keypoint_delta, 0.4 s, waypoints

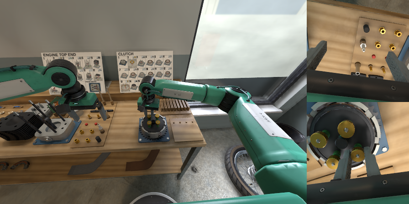R -24 458 406, 0 100 0, -99 0 14, 23. L -275 347 295, 0 100 1, -100 0 -5, 110. Base. Camera 548, 0 65 76, 100 0 0

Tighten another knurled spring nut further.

R500499500473500481528500521 L500500500501501497501499501 B500500500
